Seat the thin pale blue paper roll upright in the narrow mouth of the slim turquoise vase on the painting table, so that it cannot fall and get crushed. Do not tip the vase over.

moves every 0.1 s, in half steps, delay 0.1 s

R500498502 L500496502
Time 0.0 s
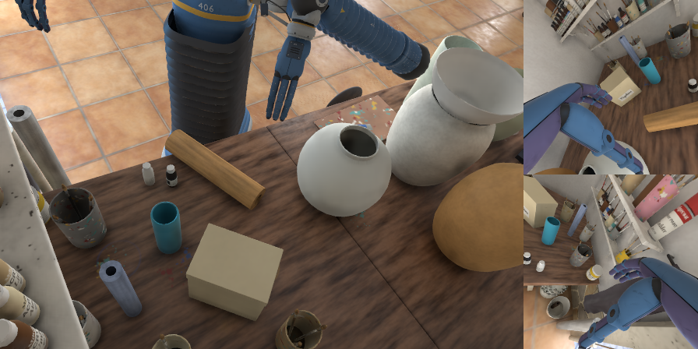C555 R397646452500600500478500402116t515473639i523611642m506611642r489611637e306640539 L534662414500600500522500598116t515527639i523389642m506389642r490388637e640668476

L496496500
R498496504 L490498486498496504500
R498496504 L477502463494492510500e488500486
L462506435492486516500e481498479
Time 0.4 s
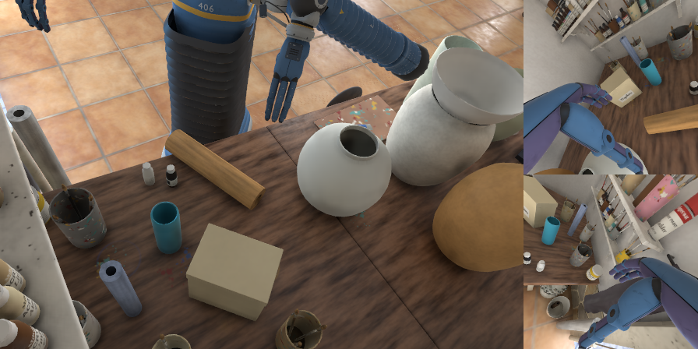C555 R397646452500600500478500402116t515473639i523611642m506611642r489611637e306640539 L532663412498600499520501598116t515527639i523389642m506389642r490388637e639669475

L449510409489480524500e473500471
L437516388485476528500e465502463
L428520368481474533500e457500457
L420524354479474537500e451498453
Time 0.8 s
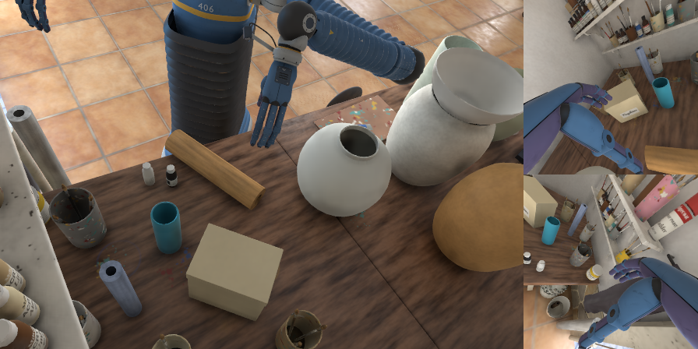C555 R397646452500600500478500402116t515473639i523611642m506611642r489611637e306640538 L520666390481598490504511599116t515527639i523389642m506389642r490388637e634668469

L418530346475476539500e443500450
L418536342471478537500e439496450
L416538346469482537500e435496450
L418540358469488535500e433494452
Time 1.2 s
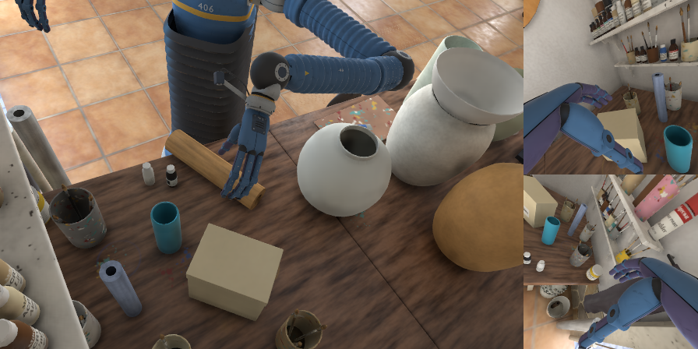C555 R396646451500600500478500402116t515473639i523611642m506611642r489611637e306640539 L501672356460587470483526595116t515527639i523389642m506389642r490388637e622666459

L420548372471496531500e429496452
L423546388473502527500e429496456
L427546408475508523500e427494458
L434548428478514517500e435494466
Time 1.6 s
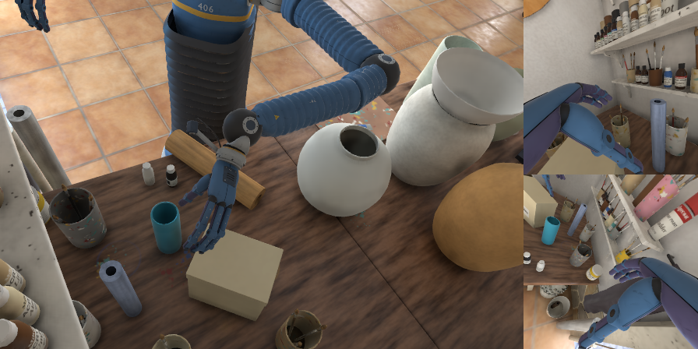C555 R396646452500600500478500402116t515473639i523611642m506611642r489611637e306640539 L484682329444570455476538589116t515527639i523389642m506389642r490388637e608664450

L442546446482516512500e439496470
L451548459488516508500e443500474
L459538471492516506500e449498477
L470530483496514504500e460500483
